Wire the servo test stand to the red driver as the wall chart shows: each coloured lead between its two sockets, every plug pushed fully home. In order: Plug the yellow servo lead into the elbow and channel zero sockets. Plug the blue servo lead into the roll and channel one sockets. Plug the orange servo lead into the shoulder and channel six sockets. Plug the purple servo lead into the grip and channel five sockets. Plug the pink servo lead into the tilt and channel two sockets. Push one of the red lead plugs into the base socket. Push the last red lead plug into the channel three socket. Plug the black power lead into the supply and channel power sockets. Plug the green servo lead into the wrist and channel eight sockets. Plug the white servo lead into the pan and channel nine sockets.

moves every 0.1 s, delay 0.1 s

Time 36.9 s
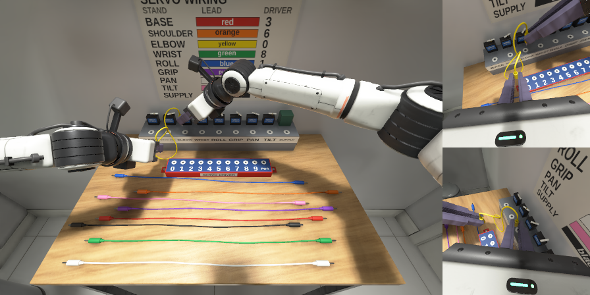C545 R468590372437570535546497589011e571540305 L456601349511571570599500485011e381537273 E500546

R500514507498499500500 L516520501
R500513506498500500500 L508517501
R500511503 L503513500
R500507501 L500508500
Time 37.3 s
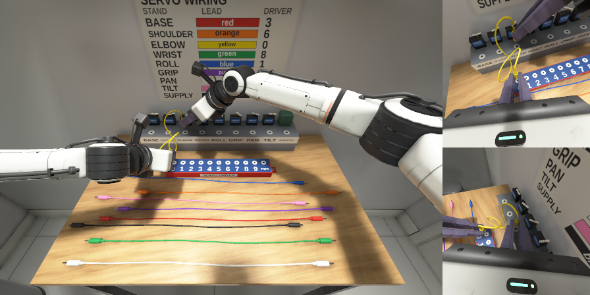C545 R468596374437571532545500589011e568545305 L461609349511570570599500484011e384542278 E500546

hold
L500501500
R500500500
hold
hold
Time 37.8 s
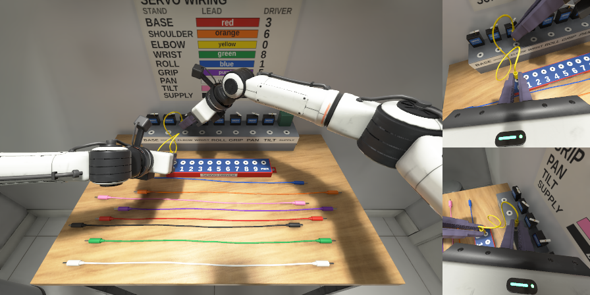C545 R468597375437571532545500589011e568545305 L460610349511570570599500484011e385543278 E500546

R500502501 L500501500
R501504501 L500503500
R501508501 L500507500
R501509501 L500510500
R500508501 L500509500
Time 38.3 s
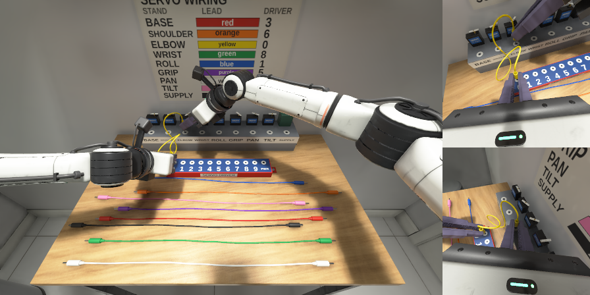C545 R468600375437571532545500589011e567547304 L460612349511571570599500484011e385544278 E500546

R500507500 L500506500
L500505500
hold
hold
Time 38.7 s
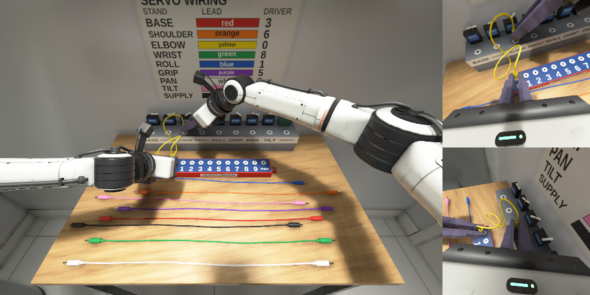C545 R468601375437571532545500589011e567548304 L461614349511570570599500484011e385545278 E500546

R500505500 L500505500
R500508500 L500508500
R500511500 L500511500
R500514500 L500514500
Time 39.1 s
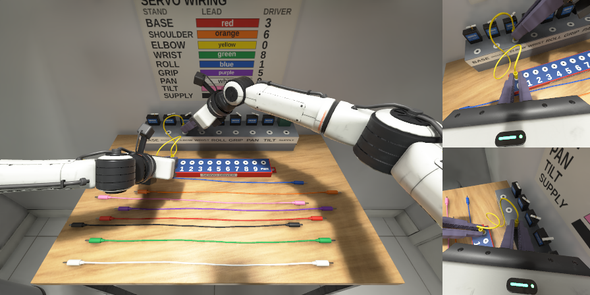C545 R468602376436570533545500589011e567549305 L460615350511569571599500484011e385546278 E500546

R500515500 L500515500
R500514500 L500513500
R500511500 L500512500
R500509500 L500510500
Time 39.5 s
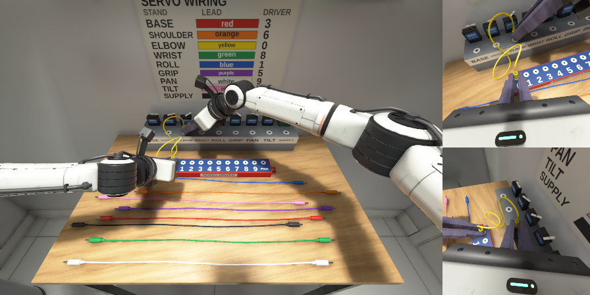C545 R468603376436569533545499589011e567550305 L460616350511568572599500484011e385547279 E500546

R500506500 L500507499
R500504500 L500504499
R500503500 Le502495503
Re498496501
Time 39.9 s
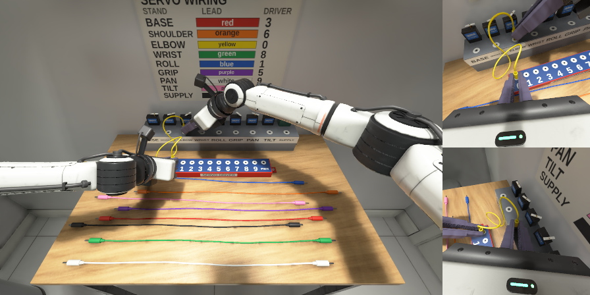C545 R468603375436570532545500589011e567549304 L461615350511569571599500484011e385546278 E500546

hold
hold
R500503500500500499515 L500504499498500500515
R500503500500500499508 L500504499498500500508
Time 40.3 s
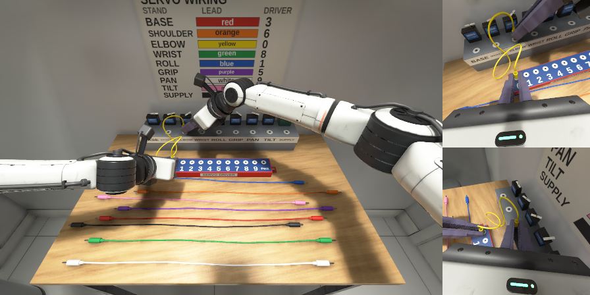C545 R468603375437570533545500589011e567548304 L461615350511570571599500484011e385545278 E500546

hold
hold
hold
hold
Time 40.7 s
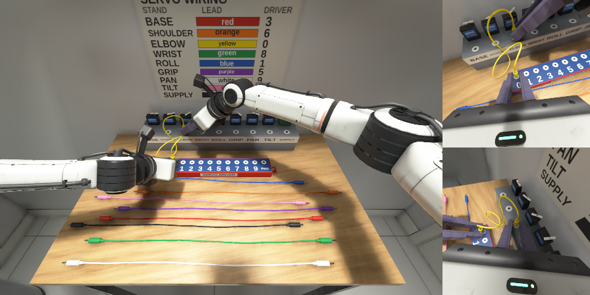C545 R468603375437571532545499589019e567548304 L461616349511571570599500484019e386545278 E500546

L500499500
R502498499 L500497499
R504495498 L499495496500500501504
R508489497 L498489492
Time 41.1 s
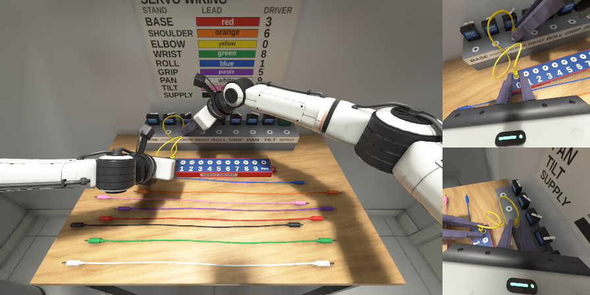C545 R469602375437571532545499589019e568547304 L461615348511571570599500484019e385545278 E500546

R511483494499500499508 L497484489500500501508
R514478493499499497500 L496480487498502502500
R516477492499498495521 L496480487496504504521
R517478492498498492500 L494482492494506507500
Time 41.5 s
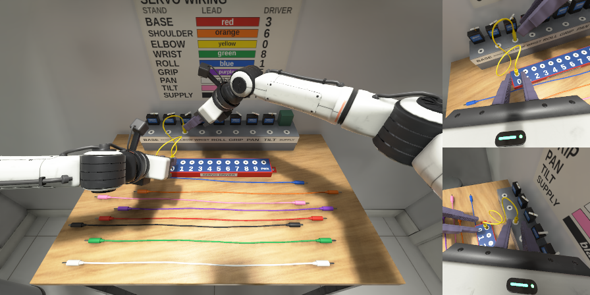C545 R475594372440574531544498590040e574541304 L459607343511573567598503481040e382540275 E500546

R517480492496497489509 L494485496492508510509
R517484492496497487500 L492488498491509511500
R518487492496496486500e490476501 L491491499490510512500
R522489490496496485500e493476499 L490493499490510512500
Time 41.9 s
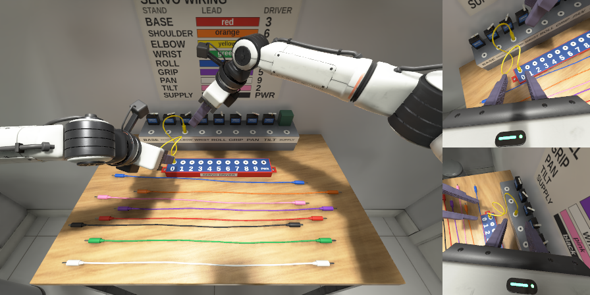C545 R483586368453585525539495592049e573531305 L456601342507583556593515467049e383532276 E500546

R524491489497497485500 L488494500490510512500
R527494489497497486500 L487495500490510512500e508484506
R528496488496496486504 L486496500490510512504
R530499487496496485500 L485498499491510512500
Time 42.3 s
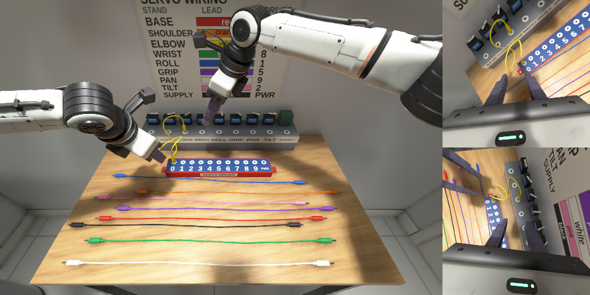C545 R494583364471594519533491594049e572524304 L450599342499591542583524450049e386525278 E500546

R531500487496497485500 L484499499491510513500
R533502486496497486500 L484500500490510513500
R535504485496497486504 L484501500490510512497
R535506485496496485500e505492497 L483502499490510512500
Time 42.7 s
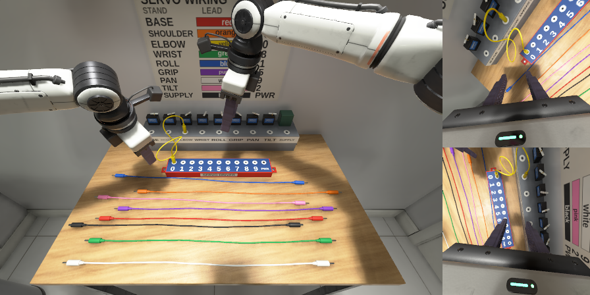C545 R509584358491599513526490596053e574521303 L443599341488595529569529434053e389522281 E500546

R534507485496496485497e504491497 L482503499491510512500
R535509485496497486500 L482504499491510512500
R536510485496497486500 L483504500490509513500
R535511485496496485500 L484505500490509513500
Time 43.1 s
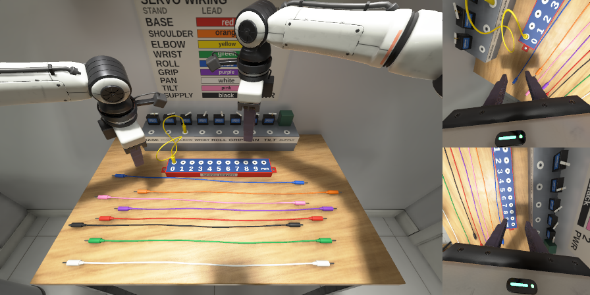C545 R524587351512599508519490598050e577518302 L436600341474595518553529420050e394521285 E500546

R534513485496496485500 L483507499491510512500
R533514485496497486500 L483508499491510512500
R533515486496497486500e503500499 L484508500491510512500
R532517487497497486500e501500500 L485508500490510512500
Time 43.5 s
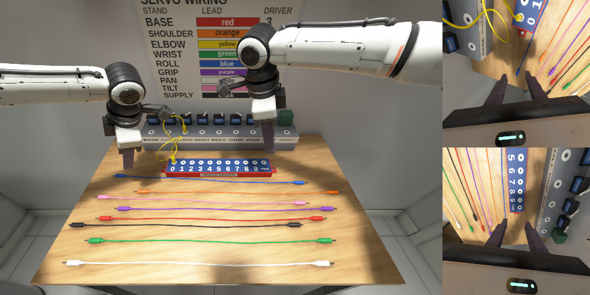C545 R539593345533594504511492599050e579519302 L428603340459591509535525410050e399522289 E500546

R530517487497497486500 L485508499490510512500
R528518487496496485500 L486509500491510512500
R527519488496496485500 L487511500491510512500
R525522489496497486500 L488512500491510512500
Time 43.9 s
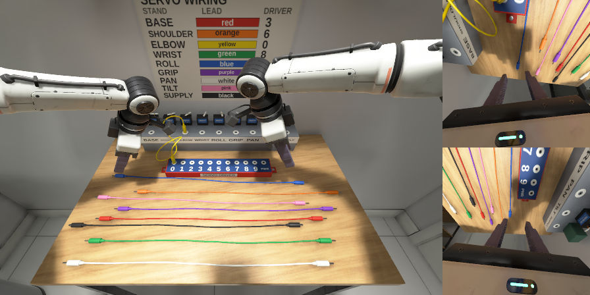C545 R552602340553585502504495600050e578522302 L422608340444583503517515403050e406524294 E500546

R524524490496497486500 L489513499491510512500e518505509
R521524491497497487500 L490514499492509511500
R518522492498497490500 L491512500493508509500
R512518494498498493500 L493510500495506507500
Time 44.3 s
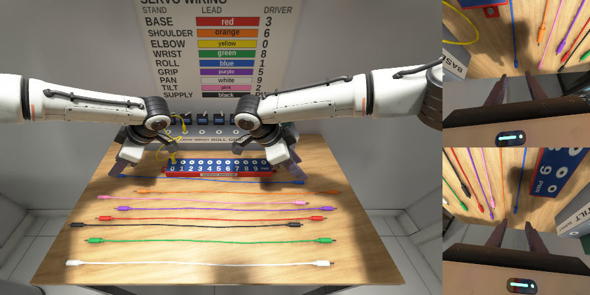C545 R561612336567574502499499600050e575528304 L418613340432573501502503400050e413527297 E500546

R508512497499499495500e492505502 L496507500497503504500
R504506498e496502501 L499504500
Re500500500
L500500500500501500500
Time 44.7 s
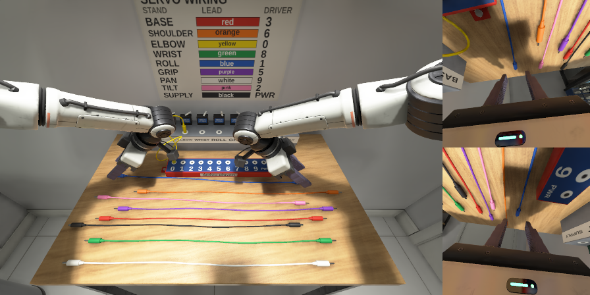C545 R564615335571571501498500600050e574530304 L417615340430571501499500400050e414529298 E500546

hold
R499501501500500500478 L500500500500500500477
R499503501500501500500 L500503500
R499506500500502500471 L501507500500500500471
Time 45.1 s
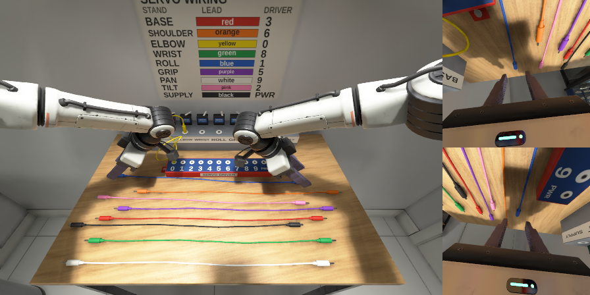C545 R563615335571571501499500600050e573530304 L417615340430571502498500400038e414529298 E500546

R498510500500503500500 L501510500
R498513501500503500500 L501512500
R498512501500502500500 L500512500
R499510500500501500500 L500510500
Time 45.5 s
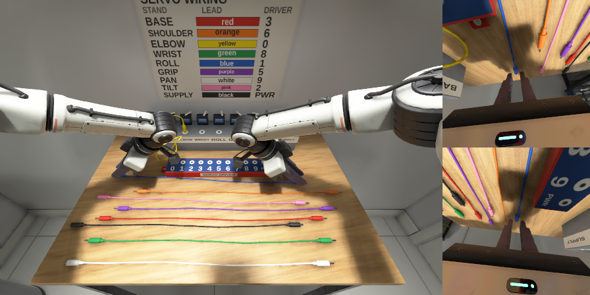C545 R563620335571571498503500600021e571534305 L417620340429571501498500400021e415532299 E500546

R500508500 L500508500
R500507500 L500507500
R500505500 L500505500
R500503500 L500503500
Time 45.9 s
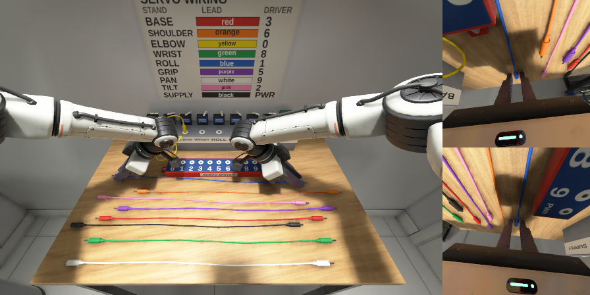C545 R562623335571571498503500600021e570536305 L417623340429571502498500400021e416534299 E500546

hold
hold
R500503500500500500479 L500503500500501500479
hold
hold
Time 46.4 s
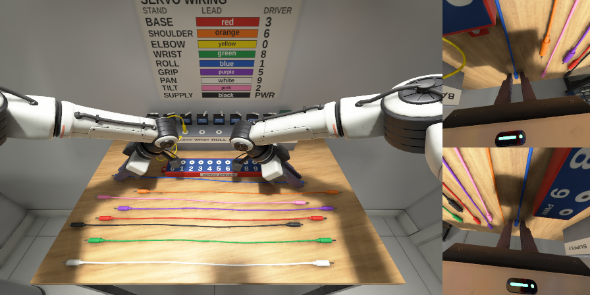C545 R562623336571570498503500600021e570536305 L417623340429570502497500400021e416534299 E500546

hold
R501503501500500501500 L500503502500500499500
hold
hold
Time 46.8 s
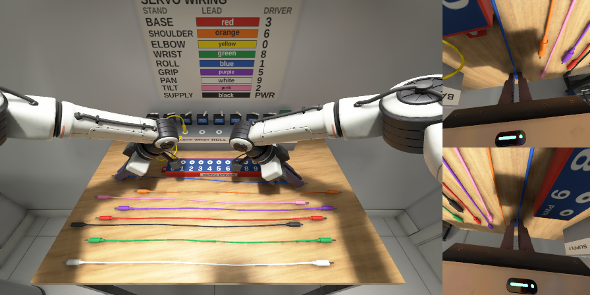C545 R562623336571570498503500600010e570536305 L417623340429570502498500400011e416534299 E500546

hold
R500498501 L501499502
R499493501 L501494502
R497485501501500501500 L502485501501500499500
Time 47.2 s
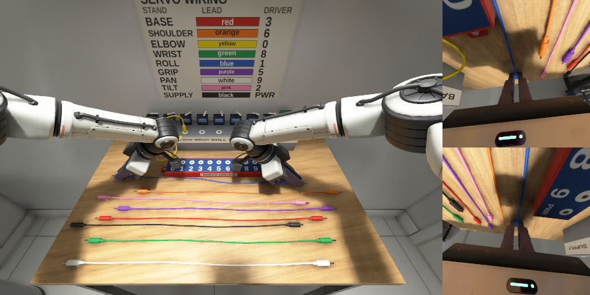C545 R562622335571571498503500600010e571535305 L417622340429571502497500400011e416533299 E500546

R495479501503501502500 L503479499502499497500
R493477503506501503500 L504476500504498495500
R491477505509502505500e508478497 L503476502507497492500e483479491
R490478508513503507500 L503478503509496489500
